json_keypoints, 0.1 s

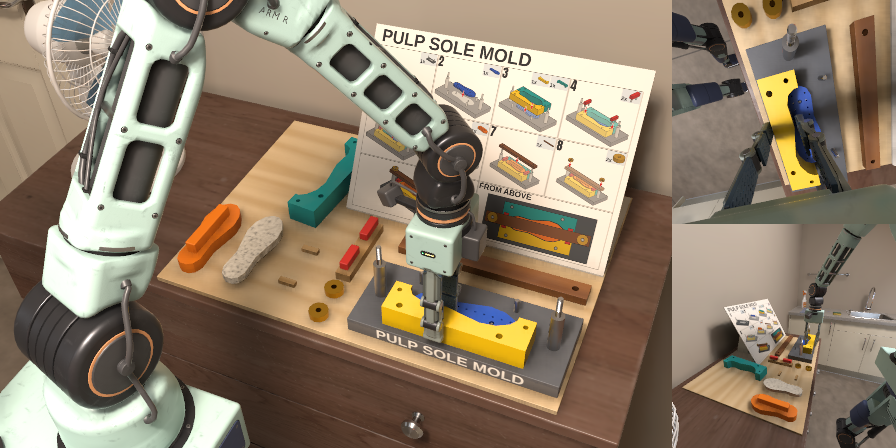R 375 -240 73, -1 0 -100, 100 -3 -1, 41. Base. Camera -317 -475 896, 65 36 -67, 42 -90 -8
{"arm": {"points": [375.6, -240.1, 193.2, 344.1, -238.9, 73.5, 405.5, -240.7, 73.0]}, "base": [0.0, 0.0, 0.000]}

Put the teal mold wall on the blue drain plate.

{"arm": {"points": [374.6, -240.3, 201.2, 340.2, -239.1, 81.5, 407.4, -241.1, 81.0]}, "base": [-0.1, -0.1, 0.000]}
